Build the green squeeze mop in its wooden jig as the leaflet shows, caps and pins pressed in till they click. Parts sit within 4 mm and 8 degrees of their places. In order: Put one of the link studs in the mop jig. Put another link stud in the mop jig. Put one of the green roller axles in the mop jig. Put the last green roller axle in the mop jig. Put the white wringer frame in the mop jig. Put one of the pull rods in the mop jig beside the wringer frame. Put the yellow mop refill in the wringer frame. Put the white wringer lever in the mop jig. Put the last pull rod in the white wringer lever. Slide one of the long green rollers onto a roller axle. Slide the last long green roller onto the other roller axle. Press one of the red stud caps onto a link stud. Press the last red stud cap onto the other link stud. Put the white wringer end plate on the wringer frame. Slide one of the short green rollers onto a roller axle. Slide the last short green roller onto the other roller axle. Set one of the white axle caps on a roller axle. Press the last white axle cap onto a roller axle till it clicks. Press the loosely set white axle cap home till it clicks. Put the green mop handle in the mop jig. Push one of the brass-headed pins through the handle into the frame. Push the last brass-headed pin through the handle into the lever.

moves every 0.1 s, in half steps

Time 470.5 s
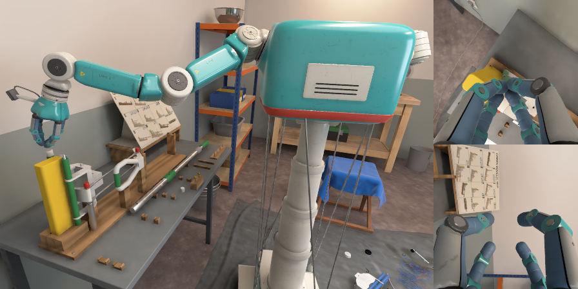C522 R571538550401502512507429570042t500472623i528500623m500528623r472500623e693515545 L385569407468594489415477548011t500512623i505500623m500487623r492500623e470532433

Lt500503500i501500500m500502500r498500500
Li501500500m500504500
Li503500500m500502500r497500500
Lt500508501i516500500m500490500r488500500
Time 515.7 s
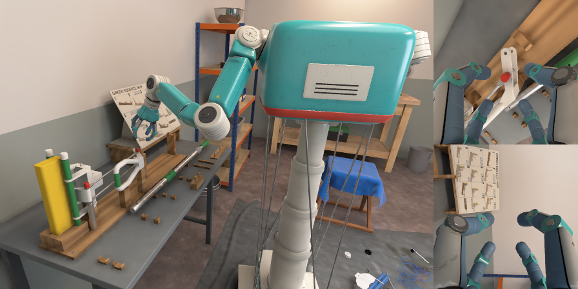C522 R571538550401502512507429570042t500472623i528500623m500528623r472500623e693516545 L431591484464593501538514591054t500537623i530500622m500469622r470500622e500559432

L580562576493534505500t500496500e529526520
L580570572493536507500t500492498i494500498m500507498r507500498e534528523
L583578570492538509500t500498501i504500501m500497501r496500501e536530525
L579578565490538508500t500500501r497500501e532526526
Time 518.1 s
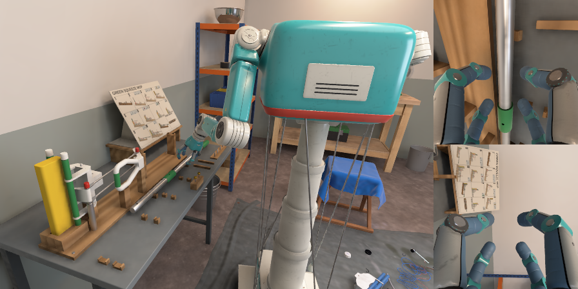C522 R571538550401502512507429570042t500472623i528500623m500528623r472500623e693516545 L468631517455589512582535546050t500532623i532500623m500468623r469500623e514569442

L472550507
L477540504
L485528503
L492514501
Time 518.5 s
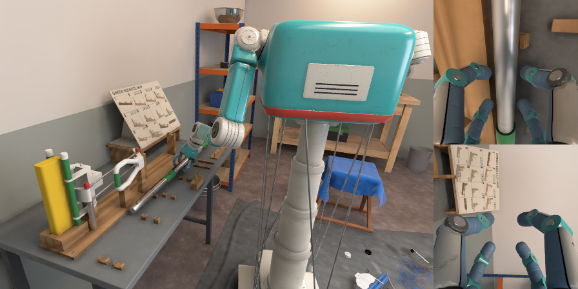C522 R571538550401502512507429570042t500472623i528500623m500528623r472500623e693516545 L463641518455589512582535546050t500532623i532500623m500468623r469500623e511571446

hold
hold
L500498498
hold
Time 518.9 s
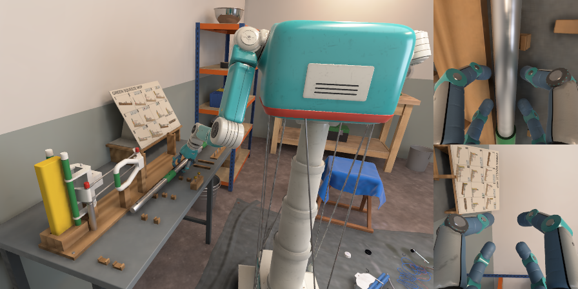C522 R571538550401502512507429570042t500472623i528500623m500528623r472500623e693516545 L463641518455589512582535546050t500532623i532500623m500468623r469500623e511571447

hold
hold
L500500498
hold
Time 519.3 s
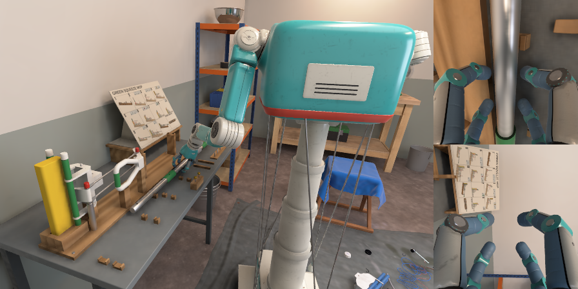C522 R571538550401502512507429570042t500472623i528500623m500528623r472500623e693516545 L463642518455589512582535546050t500532623i532500623m500468623r469500623e511571447

L500498500
hold
hold
L500498498t500495500i495500500m500505500r505500500
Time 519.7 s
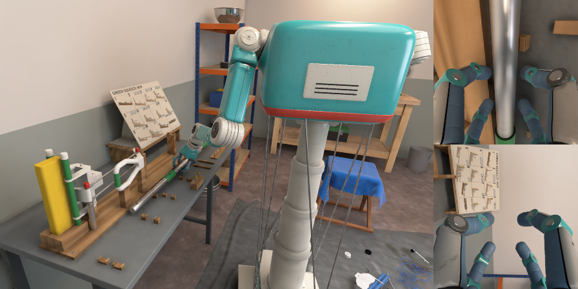C522 R571538550401502512507429570042t500472623i528500623m500528623r472500623e693516545 L463642518455589512582535546050t500532623i532500623m500468623r469500623e511571447

hold
Lt500494500i495500500m500505500r505500500
Lt500495500i495500500m500505500r505500500
Lt500495500i495500500m500505500r505500500
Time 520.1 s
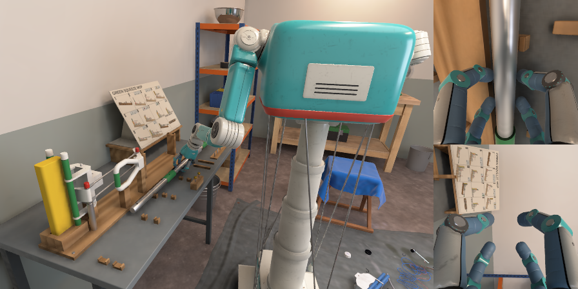C522 R571538550401502512507429570042t500472623i528500623m500528623r472500623e693516545 L463642518455589512582535546039t500525623i527500623m500473623r474500623e511571447

Lt500495500i499500500m500501500r505500500
Lt500499499i498500499m500502499r501500499
Lt500489495i483500493m500517493r516500493
Lt500479489i469500483m500531483r529500483
